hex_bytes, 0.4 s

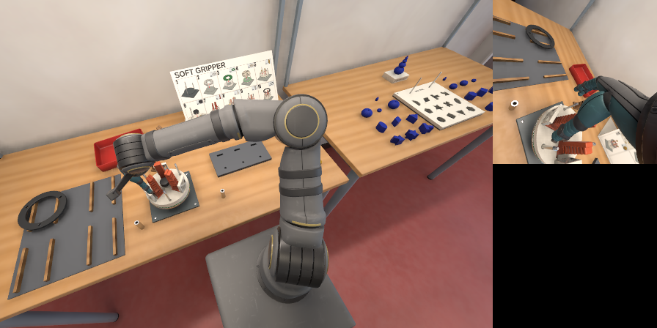R -304 497 304, 1 100 -2, -79 2 62, 81, tips 12 -9 104, 20 88 105, 5 88 105. Base. Camera 662, 0 80 59, 100 0 0

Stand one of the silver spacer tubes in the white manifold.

A437B0A9E7DD7E35FA6F18028B980480C7338048017397FE800800800
